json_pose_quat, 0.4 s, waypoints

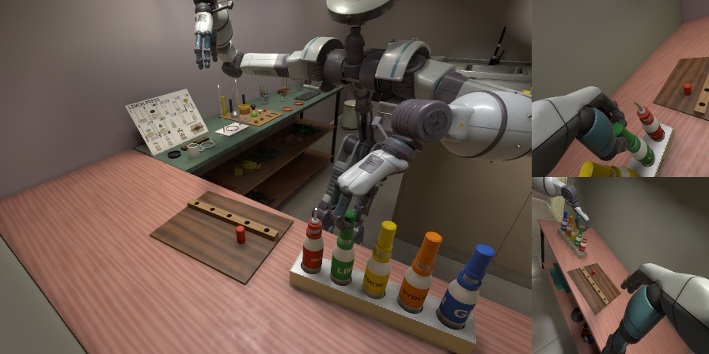R 535 -365 515, 0 0 -100, 74 68 0, 119, tips 21 -14 152, 30 130 154, 6 130 155. L 674 408 261, 3 -4 -100, -98 22 -4, 18, tips 20 -40 152, 34 -78 154, 8 -78 153. Base. Camera 1130 661 677, -55 -66 -52, -75 66 -4
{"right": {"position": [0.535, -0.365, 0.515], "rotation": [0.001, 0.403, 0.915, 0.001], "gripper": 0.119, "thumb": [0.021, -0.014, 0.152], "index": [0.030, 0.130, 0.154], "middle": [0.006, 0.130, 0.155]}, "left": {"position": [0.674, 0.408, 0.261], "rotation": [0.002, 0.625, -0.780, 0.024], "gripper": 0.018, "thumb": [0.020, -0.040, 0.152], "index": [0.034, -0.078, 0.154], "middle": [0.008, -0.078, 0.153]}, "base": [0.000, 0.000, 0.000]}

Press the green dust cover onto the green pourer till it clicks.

{"right": {"position": [0.539, -0.363, 0.516], "rotation": [-0.003, 0.404, 0.915, -0.001]}, "left": {"position": [0.675, 0.408, 0.267], "rotation": [-0.003, 0.625, -0.780, 0.031], "gripper": 0.003, "thumb": [0.026, -0.075, 0.138], "index": [0.031, -0.060, 0.148], "middle": [0.008, -0.061, 0.147]}, "base": [-0.001, 0.000, 0.000]}
